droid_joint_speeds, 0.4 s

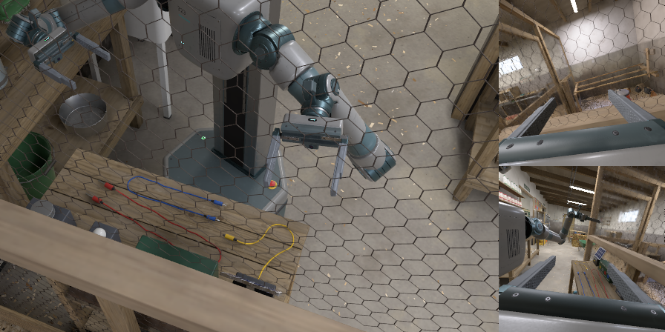R joints 37 46 -17 123 -51 62 -41, 455 -111 299, -10 99 -7, 99 10 0, 128. L joints 13 68 44 136 -139 88 27, 488 621 466, 90 43 -7, 42 -90 -16, 128. Torso joints 670. Base. Camera 1061 906 1388, -47 -35 -81, -63 78 4

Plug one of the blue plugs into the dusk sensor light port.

[0.00, 0.01, 0.00, 0.02, 0.00, -0.01, 0.02, 0.00, 0.00, -0.01, 0.04, 0.01, 0.02, 0.02, -0.02, 0.00, 0.000, -0.015, -0.001, 0.054]
